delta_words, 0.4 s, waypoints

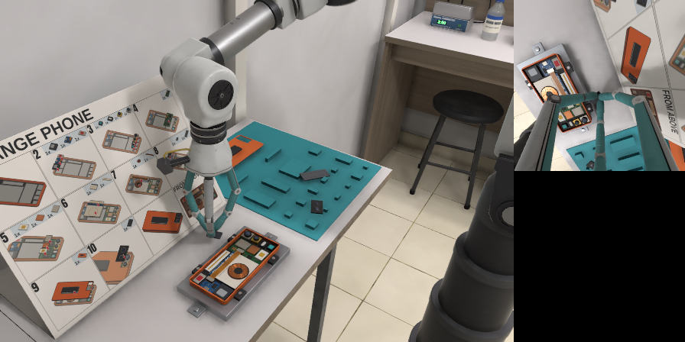R -72 584 658, -1 100 0, -4 0 100, 5, tips 0 -12 199, 5 2 198, -7 6 198. Base. Camera 626, 1 56 83, 100 -3 0

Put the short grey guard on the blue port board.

R up 7 tipaway 0 close 4t500503499i500500500m503496499 B500500500
